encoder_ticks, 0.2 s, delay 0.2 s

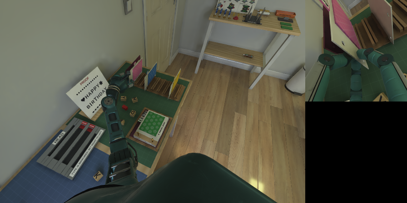R joints 31 29 73 98 27 54, 564 -453 99, 23 -84 -49, -54 31 -78, 0, tips 0 -6 151, 8 5 152, -6 3 150. Torso joints 634. Base. Head -52 52. Camera 77 -59 672, 39 -49 -78, -78 -62 0
2402,2378,2882,3168,2358,2667,0,0,-6,151,8,5,152,-6,3,150,634,0,0,2048,1462,2636

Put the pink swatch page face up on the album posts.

2391,2322,3023,3312,2393,2493,42,0,22,129,-30,-17,115,27,-15,117,634,0,0,2048,1462,2636
